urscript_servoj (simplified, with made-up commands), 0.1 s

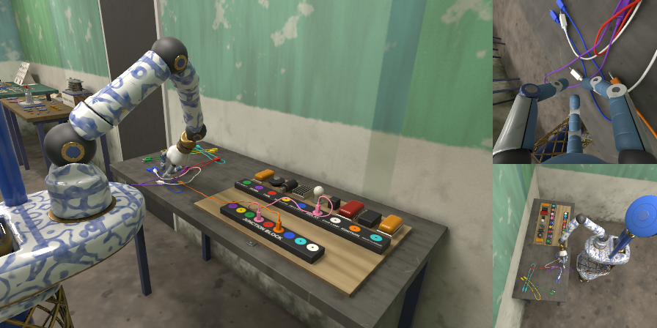R joints 12 48 28 111 34 35 52, 443 234 66, -17 62 -77, 22 -73 -64, 24, tips 0 -20 147, 17 9 147, -17 10 147. Torso joints 576. Base. Camera -144 -814 558, 65 66 -37, 71 -70 1
servoj([0.2147, 0.8344, 0.4959, 1.9315, 0.6000, 0.6130, 0.9096])
rq_move(212)
set_thumb([0.000, -0.020, 0.147])
set_index([0.017, 0.009, 0.147])
set_middle([-0.017, 0.010, 0.147])
set_torso([0.576])
set_base([0.000, 0.000, 0.0000])

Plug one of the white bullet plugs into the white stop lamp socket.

servoj([0.2077, 0.8571, 0.4921, 1.9255, 0.6048, 0.6012, 0.9091])
rq_move(211)
set_thumb([0.000, -0.020, 0.146])
set_index([0.018, 0.010, 0.147])
set_middle([-0.018, 0.010, 0.146])
set_base([0.000, 0.000, 0.0001])
